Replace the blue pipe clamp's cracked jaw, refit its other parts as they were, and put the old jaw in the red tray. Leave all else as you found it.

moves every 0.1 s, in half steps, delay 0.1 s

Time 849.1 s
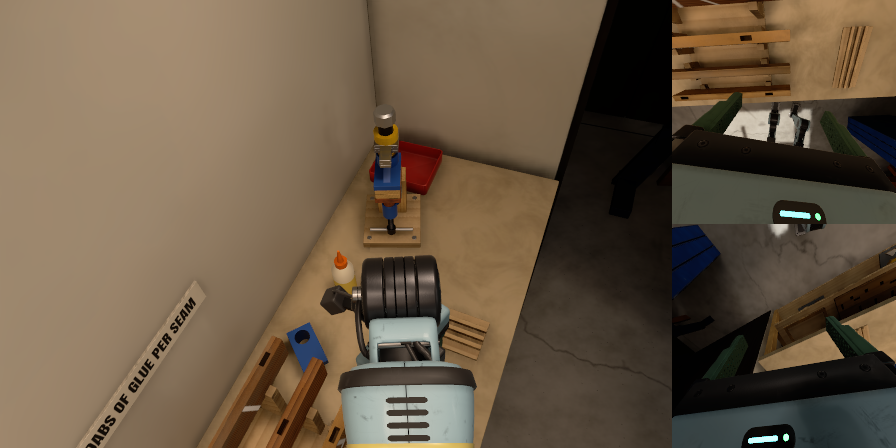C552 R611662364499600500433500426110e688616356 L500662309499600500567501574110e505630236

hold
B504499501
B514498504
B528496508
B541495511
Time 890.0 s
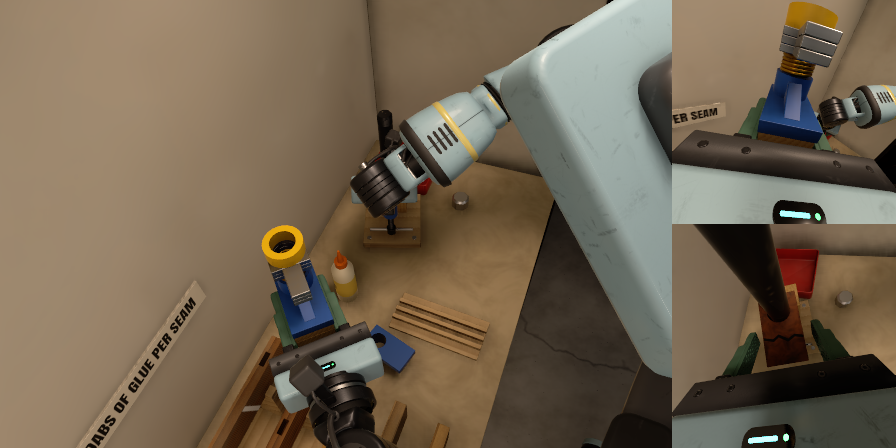C552 R500690416507576564599500489072e565618397 L470631328466500594594499534046e473644201

hold
hold
hold
hold
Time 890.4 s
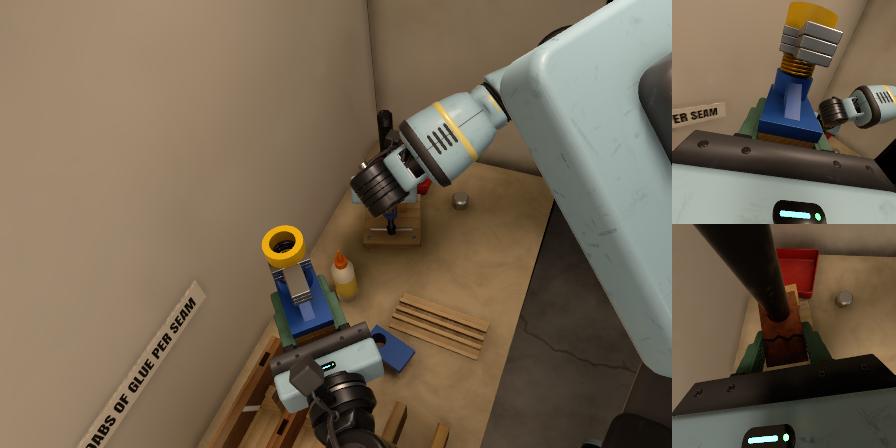C552 R500690416507576564599500489047e565618397 L470631328466500594594499534046e473644201

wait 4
R500498497
hold
hold
R501470498e503476500
R501442498e507460500
R500420500e512454501
R501408498e514450500
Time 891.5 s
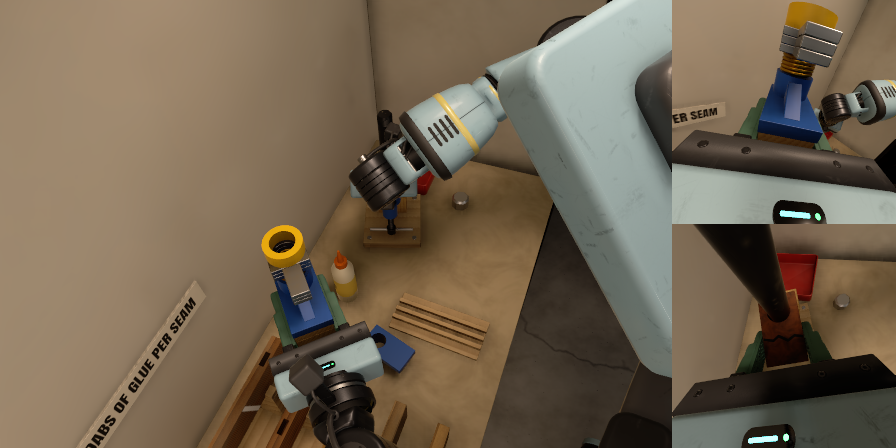C552 R500682416507577564599500489047e566611397 L470631328466500594594499534046e473644201

R501406498
R501408498
R500406500
R500408500
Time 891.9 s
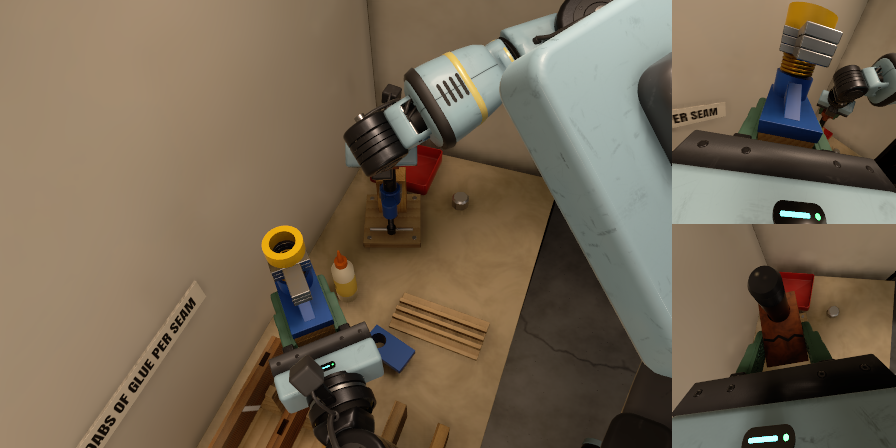C552 R500664416507577564599500489047e569603397 L470631328466500594594499534046e473644201

R501408498e509454487
R503408500e509452484
R504414505
R507428515501496498500
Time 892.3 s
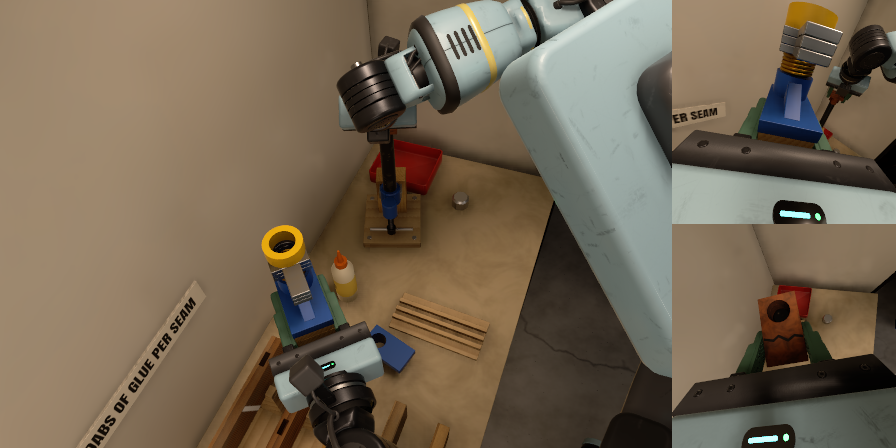C552 R500644416507577563599500489047e572593395 L470631328466500594594499534046e473644201

R518452540500488500500
R532474566497480500500
R546498588496474499500e580502554
R551512602496470499500e589514558
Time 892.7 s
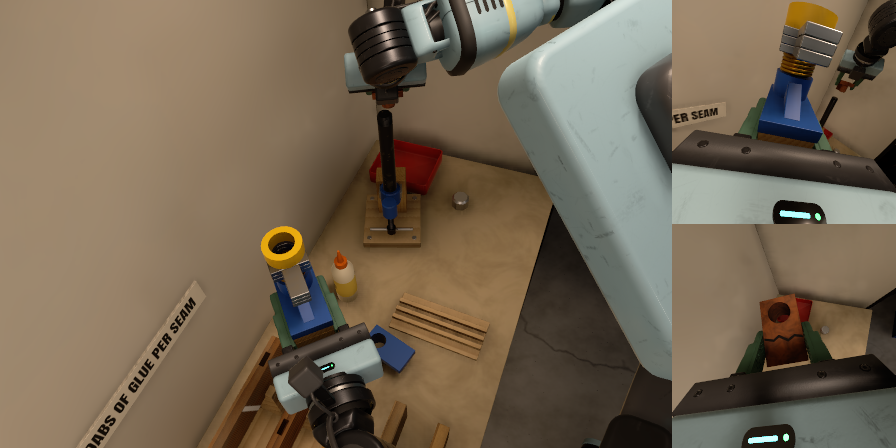C552 R504633424501578563600500498047e580590399 L470631328466500594594499534046e473644201

R549524601497468498500e590524553
R545532593498468499500e583532546
R538544578497468500500e574534537
R531558563497466500500
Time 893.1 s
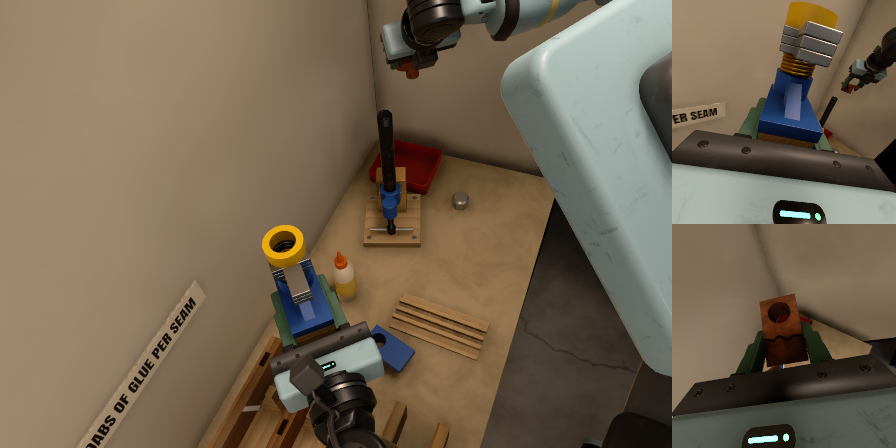C552 R516640448485580559597500525047e603596413 L470632328466500594594499534046e473644201

R520572548500466500500
R512590535502468501500
R503604520503468502500
R498614506502466504500e524550514
